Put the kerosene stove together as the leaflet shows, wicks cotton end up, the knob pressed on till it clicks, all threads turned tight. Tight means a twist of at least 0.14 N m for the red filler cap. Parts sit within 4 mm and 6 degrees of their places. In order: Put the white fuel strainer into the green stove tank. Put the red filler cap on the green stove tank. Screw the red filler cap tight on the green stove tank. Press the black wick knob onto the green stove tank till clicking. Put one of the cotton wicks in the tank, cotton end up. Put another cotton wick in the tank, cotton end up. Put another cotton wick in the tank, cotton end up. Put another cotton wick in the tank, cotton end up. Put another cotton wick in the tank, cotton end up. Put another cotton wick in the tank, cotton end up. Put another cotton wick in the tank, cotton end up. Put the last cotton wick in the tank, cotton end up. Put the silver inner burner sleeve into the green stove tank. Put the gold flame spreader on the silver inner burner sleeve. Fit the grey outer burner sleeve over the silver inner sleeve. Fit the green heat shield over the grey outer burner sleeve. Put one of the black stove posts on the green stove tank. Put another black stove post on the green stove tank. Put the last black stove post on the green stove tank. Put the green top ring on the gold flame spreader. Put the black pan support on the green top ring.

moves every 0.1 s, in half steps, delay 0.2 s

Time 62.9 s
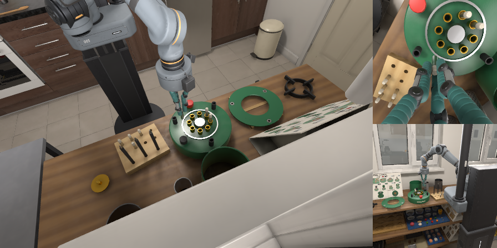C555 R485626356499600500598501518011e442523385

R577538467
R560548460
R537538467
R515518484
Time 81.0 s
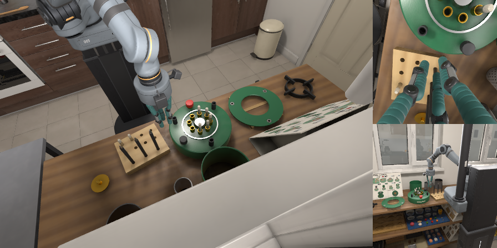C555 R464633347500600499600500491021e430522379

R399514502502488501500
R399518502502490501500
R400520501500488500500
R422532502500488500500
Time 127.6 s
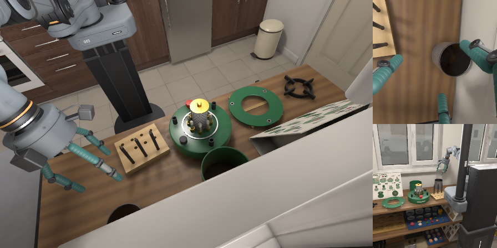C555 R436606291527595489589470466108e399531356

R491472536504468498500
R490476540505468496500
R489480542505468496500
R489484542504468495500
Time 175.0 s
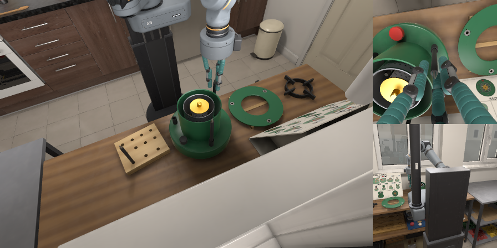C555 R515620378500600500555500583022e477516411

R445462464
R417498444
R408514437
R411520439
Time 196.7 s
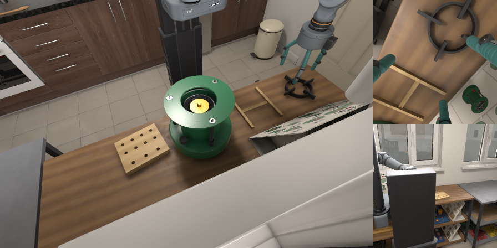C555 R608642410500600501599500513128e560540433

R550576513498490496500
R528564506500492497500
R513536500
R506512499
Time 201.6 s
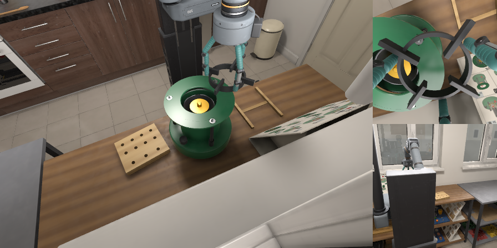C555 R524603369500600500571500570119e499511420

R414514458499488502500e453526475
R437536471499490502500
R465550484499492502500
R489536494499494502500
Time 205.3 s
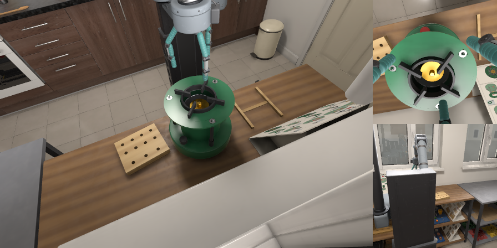C555 R498597375501600501561499579128e482503428

hold
hold
hold
hold
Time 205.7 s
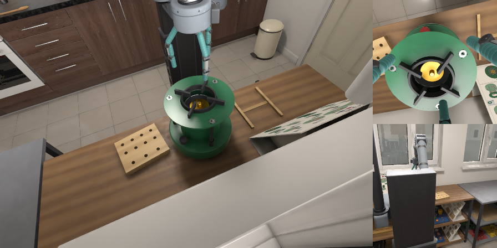C555 R498597375501600501561499579128e482503428

done
